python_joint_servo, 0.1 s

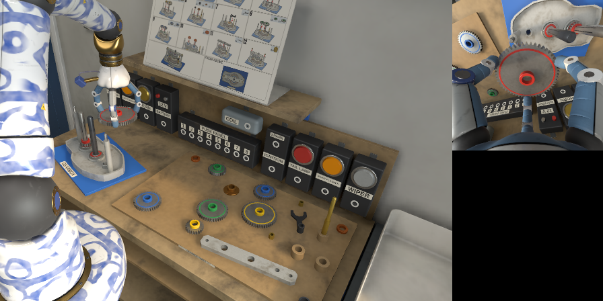R joints -44 32 -17 87 10 62 -16, 489 272 197, 0 0 -100, 75 66 0, 99, tips 0 -59 147, 50 28 146, -49 28 147. Torso joints 580. Base. Camera -122 -467 685, 72 43 -55, 54 -84 7
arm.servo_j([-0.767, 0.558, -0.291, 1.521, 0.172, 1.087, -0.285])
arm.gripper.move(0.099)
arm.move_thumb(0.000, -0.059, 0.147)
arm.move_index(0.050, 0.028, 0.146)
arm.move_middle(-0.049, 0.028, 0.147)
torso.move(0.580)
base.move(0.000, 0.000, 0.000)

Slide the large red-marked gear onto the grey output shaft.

arm.servo_j([-0.794, 0.565, -0.285, 1.500, 0.170, 1.098, -0.242])
arm.gripper.move(0.084)
arm.move_thumb(0.000, -0.036, 0.145)
arm.move_index(0.020, 0.013, 0.141)
arm.move_middle(-0.019, 0.011, 0.142)
